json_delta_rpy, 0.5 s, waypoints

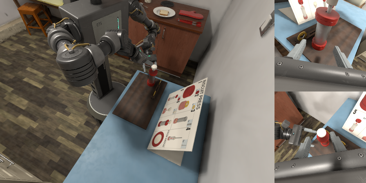R 420 46 252, 31 69 -66, 91 -41 0, 54. L 393 137 81, 69 -59 -41, -65 -76 0, 76. Base. Camera 760 -488 790, -36 47 -81, 75 66 5

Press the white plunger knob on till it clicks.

{"done": true}
